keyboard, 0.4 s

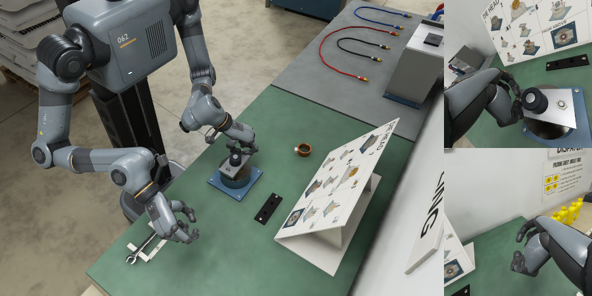R -85 735 371, 71 70 7, 11 -1 -99, 9, tips 17 28 108, 26 64 109, 6 44 75, -13 40 66. L 49 824 689, 2 100 1, -100 2 -3, 0, tips 16 -35 107, 25 -59 108, 6 -43 72, -13 -40 64. Base. Camera 918, -2 76 65, 100 3 0

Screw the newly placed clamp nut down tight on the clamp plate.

R> x1 L> d2 f1 s2 i1 e43 thumb 0 0 1 index 0 1 0 middle 0 0 -3 ring 0 0 -3
